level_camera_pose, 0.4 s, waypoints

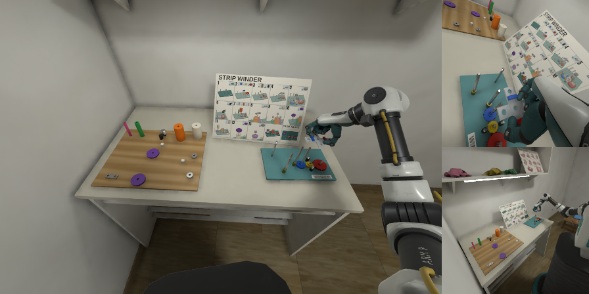R 365 452 463, -9 99 -9, -72 0 70, 21, tips 16 21 107, 17 70 108, 6 45 63, -11 43 56, -22 42 51. Base. Head -8 43. Camera 598, 0 72 69, 100 0 0
R591613366491599491428500570021t500500500i500500500m500500500r500500500l500500500 B500500500 E500500

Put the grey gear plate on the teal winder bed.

R595613362493599493428500570006t500504499i501493498
